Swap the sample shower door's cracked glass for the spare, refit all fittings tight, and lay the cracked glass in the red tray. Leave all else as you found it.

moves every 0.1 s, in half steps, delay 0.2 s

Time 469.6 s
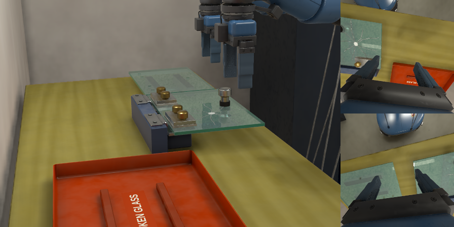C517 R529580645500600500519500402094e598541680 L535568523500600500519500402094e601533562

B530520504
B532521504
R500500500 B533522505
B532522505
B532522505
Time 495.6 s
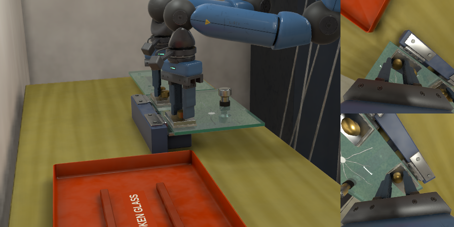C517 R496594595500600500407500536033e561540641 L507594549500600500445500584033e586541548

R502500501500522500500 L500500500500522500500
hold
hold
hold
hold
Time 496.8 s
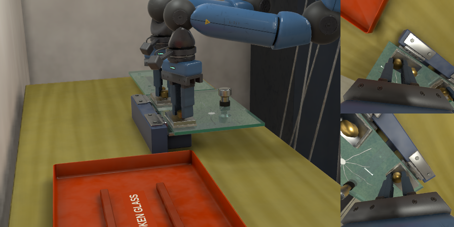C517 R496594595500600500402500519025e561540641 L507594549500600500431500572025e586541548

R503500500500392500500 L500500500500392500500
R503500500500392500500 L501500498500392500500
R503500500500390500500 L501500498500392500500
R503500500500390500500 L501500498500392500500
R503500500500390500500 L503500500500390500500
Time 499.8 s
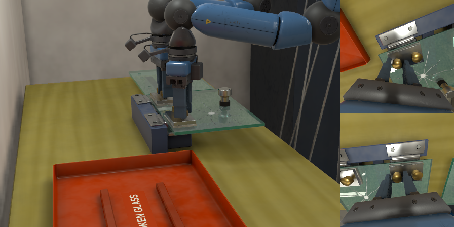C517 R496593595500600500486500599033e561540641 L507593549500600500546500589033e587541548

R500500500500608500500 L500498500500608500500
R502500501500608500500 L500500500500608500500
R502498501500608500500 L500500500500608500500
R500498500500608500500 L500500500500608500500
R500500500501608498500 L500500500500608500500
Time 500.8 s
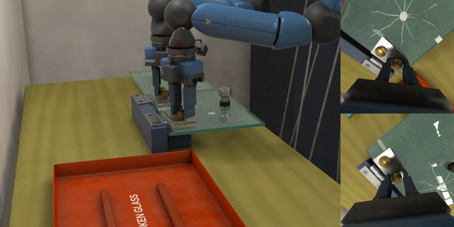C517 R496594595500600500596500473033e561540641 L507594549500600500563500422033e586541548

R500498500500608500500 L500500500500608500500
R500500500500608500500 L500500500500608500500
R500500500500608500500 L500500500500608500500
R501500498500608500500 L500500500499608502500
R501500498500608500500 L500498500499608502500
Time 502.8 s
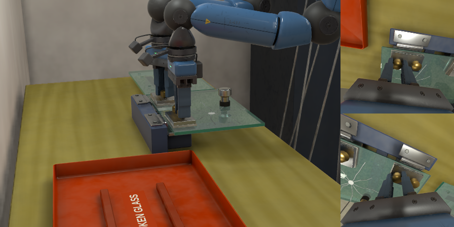C517 R496594595500600500427500569025e561540641 L507594549500600500480500598025e586541548

R500498500500452500500 L500500500500454500500
R500498500500406500500 L500500500502408501500
R501498498500394500500 L500500500502394501500
R503498500499392502500 L500500500500392500500
R503498500500392500500 L500500500500390500500
R503498500500392500500 L500500500500392500500
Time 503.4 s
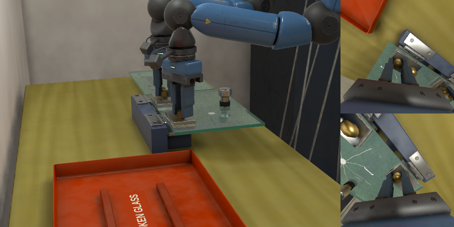C517 R496594595500600500402500519025e561540640 L507593549500600500432500573025e586541548

R503498500500390500500 L500500500500392500500
R503498500500392500500 L501500498500392500500
R503498500500392500500 L501500498500390500500
R503498500500392500500 L501500498500390500500
R503498500500392500500 L503500500500392500500
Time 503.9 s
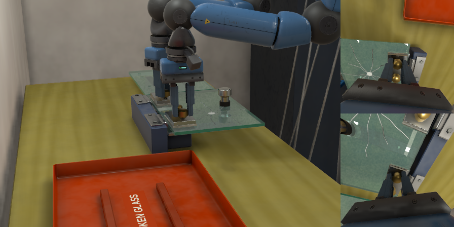C517 R495594595500600500434500425025e561540641 L506593549500600500403500477025e586541548

R503498500500390500500 L503500500500392500500
R503498500500392500500 L503500500500392500500
R504498501500392500500 L503500500500392500500
R504498501500390500500 L503500500500392500500
R504498501500392500500 L503500500500392500500
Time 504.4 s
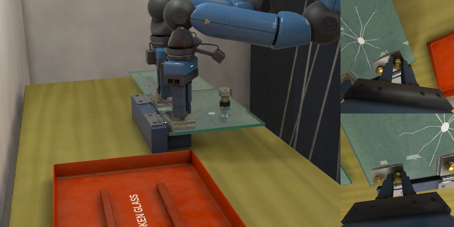C517 R495594595500600500532500405025e561540641 L506593549500600500471500404025e586541548

R503498503500392500500 L503500500500390500500
R503498503500392500500 L503500500500390500500
R502498501500392500500 L502500501500392500500
R502498501501398498500 L502498501500400500500
R502496501500438500500 L502496501500438500500
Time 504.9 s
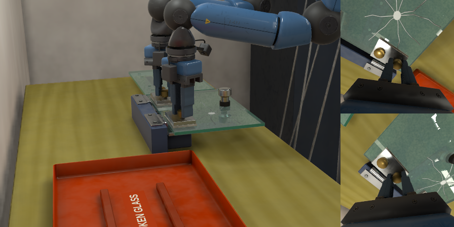C517 R496593595500600500598500480025e561540641 L506593549500600500569500427025e586541548

R502492501500480500500 L502492501
L502492501500498500500
hold
hold
hold
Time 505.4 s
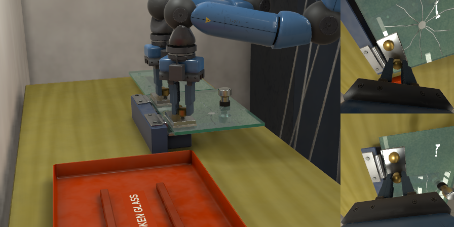C517 R496592595500600500596500529025e561540641 L507592549500600500595500467025e586541548

hold
hold
R500490500500506500500 L500492500500502500500
R499480502500514500500 L500486500500506500500
R493476505500522500500 L503480500500510500500
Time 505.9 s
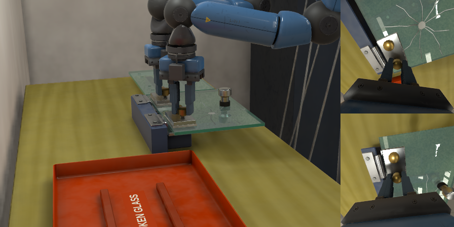C517 R496592595500600500596500528025e561540641 L507592549500600500595500467025e586541548

R484476513500530500500 L508478496500514500500
R471482523500532500500 L519482489500518500500
R460490530500532500500 L527486483500520500500
R456496532502534501500 L535492479500520500500
R456498532502536501500 L537496476500520500500
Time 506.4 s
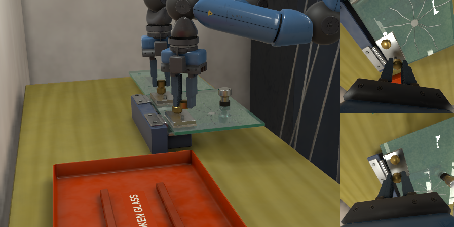C517 R492587598500600500600500506025e559540640 L509588548500600500590500457025e588541548

R456500532500534500500 L543498473498520499500
R456500532500534500500 L547500471498522499500
R456498532500534500500 L548500472500524500500
R458498533502534501500 L548500472500524500500
R456498532502534501500 L547502471498524499500
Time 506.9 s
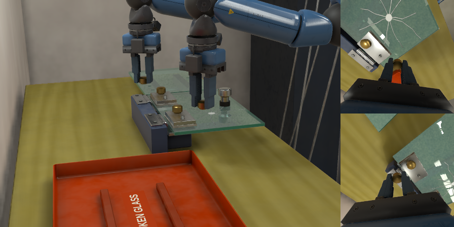C517 R479587607500600500596500473025e551538640 L520586541500600500580500440025e598542547

R456500532500534500500 L545504472498524499500
R459502531500534500500 L541508474500526500500
R462504528500536500500 L534514476500526500500
R466512524500534500500 L527522483500524500500
R471520520500534503500 L523528488500524500500
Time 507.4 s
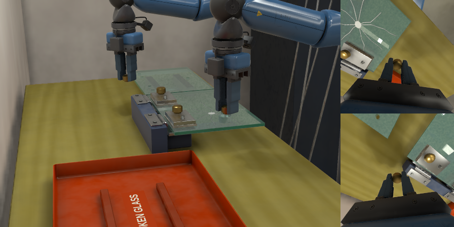C517 R467587616501600500582500443025e543534641 L532588533500600500563500422025e610542549

R479526516500534503500 L515536491500524500500
R486532511500534500500 L509544495498524499500
R492540507500534500500 L505550497498524499500
R495548503500534500500 L501552498500524500500
R499552502500534500500 L500550500500522500500
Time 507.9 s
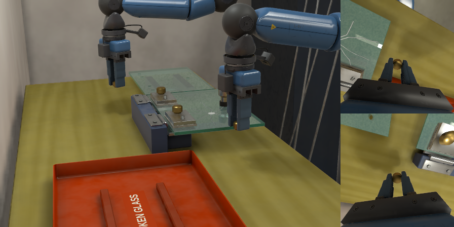C517 R460593621500600500558500419025e537532642 L538597530500600500542500409025e614542551

R500550500500534500500 L500544500499520502500
R501546498500530500500 L500532500500514503500
R501540498499524502500 L502522501502506501500
R500530500500514503500 L500516500500502500500
R502522501500506500515 L500512500500502500515
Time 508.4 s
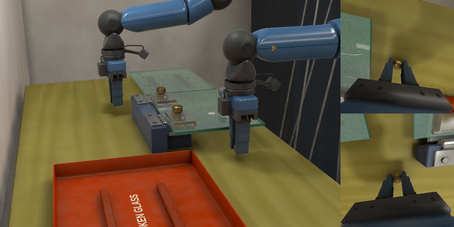C517 R459608622501600500529500404025e534530641 L538610530500600500524500403025e614542551

L500506500
R500502500
hold
hold
hold
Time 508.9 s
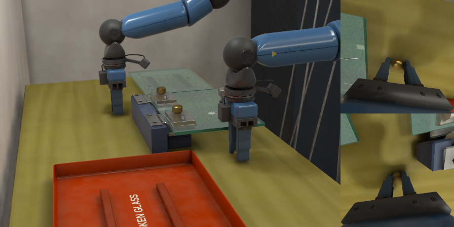C517 R459613621500600500522500403032e533529641 L538613530500600500522500403040e614542551

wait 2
R500494500500502500500 L502488501500506500500
R500486500500506500500 L502474501500514500500
R502474501500510500500 L500460500500524500500
R502462501500516500500 L500450500500532500500
R500454500500520500500 L500446500500534500500
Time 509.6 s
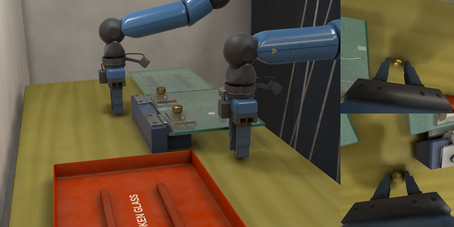C517 R459611621500600500520500402040e533530641 L538610530500600500517500402040e614542551

R500450500500522500500 L499446502500536500500
R503450500500524500500 L496450505498536499500
R504452498500524500500 L491456508498534499500
R507458495500522500500 L486464511500534500500
R512464494500522500500 L483470515500534500500
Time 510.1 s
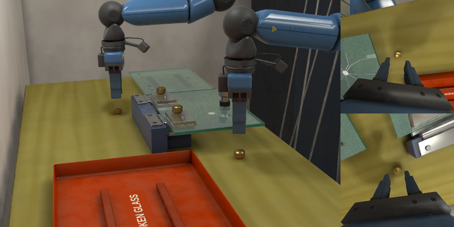C517 R460599622500600500501500400040e537532642 L537596530500600500484500401040e615542551

R519470492501524498500 L478474521500534500500
R523474490501524498500 L474480525500534500500
R527478489500524500500 L470488530501534498500
R534484486500522500500 L466494532501534498500
R539492483500522500500 L461496535500534500500
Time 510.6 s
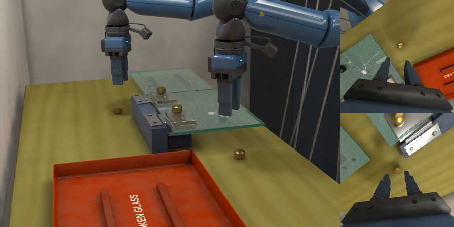C517 R464589620500600500478500402040e541534642 L532587535500600500453499412040e610542549

R542496483500524500500 L460498537500534500500
R545498482500524500500 L461500538502534501500
R546500481498522499500 L461500538502534501500
R549500481498522499500 L461498538500534500500
R546500481500522500500 L460498537500534500500
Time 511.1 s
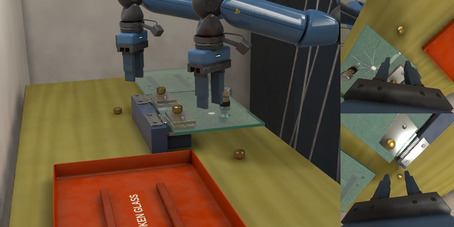C517 R475587615499600500457500410040e550537642 L521587545500600500426500432040e600543548

R542500483500520500500 L460500537502534501500
R539500483500516500500 L461500538502534501500
R538502485500516500500 L460500537500532500500
R534504486498518499500 L461502535500528500500
R523506490500514497500 L473504527500526500500
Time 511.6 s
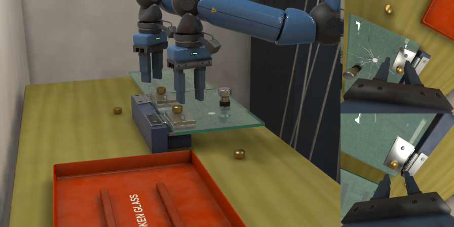C517 R487587610499600500440500420040e559540644 L510587556500600500408500461040e589541549

R509504495500510500500 L486506514502522501500
R504502498500506500500 L493504505502512501500
hold
hold
R500500500
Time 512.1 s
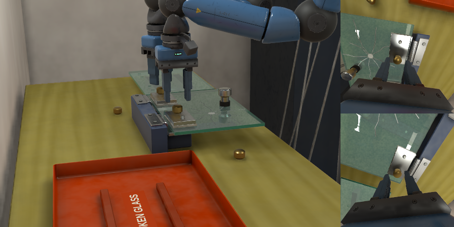C517 R493588608500600500431500428040e563541644 L504588562500600500402500481040e582540551

hold
hold
hold
R500512500 L500512500
R500526500 L500526500
R500530500 L502530501
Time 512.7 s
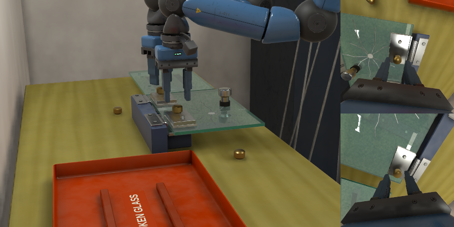C517 R493588608500600500431500428040e563541644 L503588562500600500402500481040e582540551

R500528500500502500473 L500528500500502500473
R502516501500500500500 L500516500
hold
R500500500
hold
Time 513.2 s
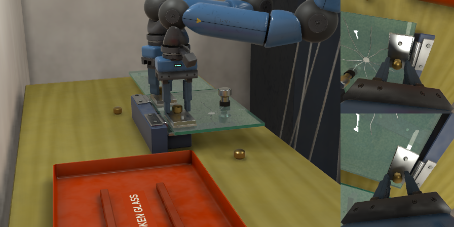C517 R493595608500600500431500428034e563541645 L503595562500600500402500482040e582540551

hold
hold
hold
R502500501500454500500 L501500498500452500500
R502500501500408500500 L501500498500406500500
R502500501500392500500 L501500498498392499500
